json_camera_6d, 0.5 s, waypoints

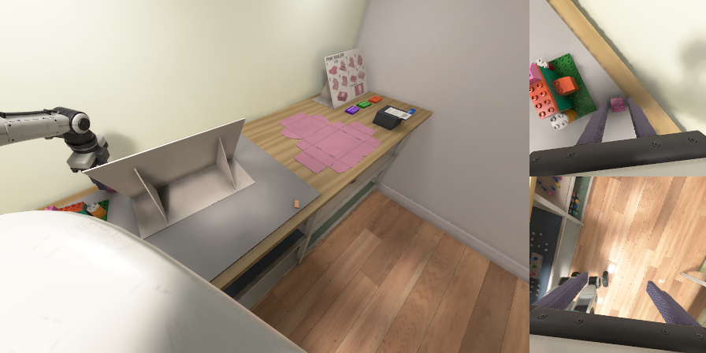R 443 204 161, 0 70 72, 77 46 -44, 128. L -586 16 687, -26 64 73, -14 -77 63, 44. Base. Head 30 46. Camera 564, 0 -70 -72
{"right": {"position": [0.443, 0.204, 0.161], "rotation": [0.634, -0.554, 0.539, 0.773, 0.455, -0.442], "gripper": 0.128}, "left": {"position": [-0.586, 0.016, 0.687], "rotation": [-0.957, -0.061, -0.284, -0.137, -0.767, 0.627], "gripper": 0.044}, "base": [0.000, 0.000, 0.000], "head": [0.522, 0.801]}

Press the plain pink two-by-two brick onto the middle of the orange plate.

{"right": {"position": [0.443, 0.204, 0.161], "rotation": [0.634, -0.554, 0.539, 0.773, 0.455, -0.442], "gripper": 0.128}, "left": {"position": [-0.584, 0.031, 0.704], "rotation": [-0.957, -0.061, -0.284, -0.137, -0.767, 0.627], "gripper": 0.044}, "base": [0.000, 0.000, 0.000], "head": [0.520, 0.801]}
